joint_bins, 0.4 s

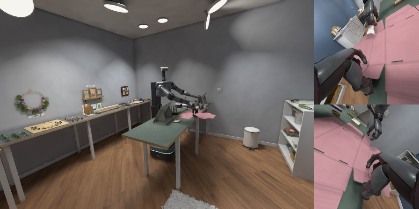R joints 55 34 -79 81 85 -29 -28, 571 23 44, 4 9 -99, 27 96 10, 29, tips 16 14 108, 27 76 109, 6 44 75, -13 40 67. L joints 28 51 -31 67 99 -57 -69, 594 341 44, 6 -7 -100, -48 87 -9, 29, tips 16 -14 108, 27 -76 109, 6 -44 75, -13 -40 66. Torso joints 757. Base. Camera 1069 -1986 649, -50 84 -20, 87 50 -4

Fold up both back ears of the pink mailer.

131 121 133 128 135 127 110 62 129 129 127 128 128 128 128 128 128 128 128 128 127 127 135 139 139 110 90 63 128 127 128 128 128 128 128 128 128 128 128 128 128 128 128 128
